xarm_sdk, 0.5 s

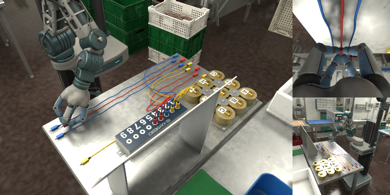R 384 -303 37, 0 -59 -80, 71 -57 42, 12, tips 0 -19 156, 19 0 156, 0 11 153, -11 0 152. Base. Camera 1009 -427 717, -53 46 -71, 66 75 -1
arm.set_servo_cartesian([384.1, -302.6, 36.8, 152.3, 24.8, 39.0])
arm.set_gripper_position(61)
arm.move_thumb(0.0, -19.4, 155.8)
arm.move_index(18.9, 0.0, 155.6)
arm.move_middle(0.0, 11.1, 152.7)
arm.move_ring(-11.4, 0.0, 152.5)
base.move(0.0, 0.0, 0.0)

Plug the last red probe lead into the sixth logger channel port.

arm.set_servo_cartesian([406.4, -280.2, 129.7, 156.7, 7.3, 34.2])
arm.set_gripper_position(0)
arm.move_thumb(0.0, -12.3, 152.5)
arm.move_index(7.1, -1.0, 149.7)
arm.move_middle(0.0, 6.3, 149.6)
arm.move_ring(-6.5, 0.0, 149.4)
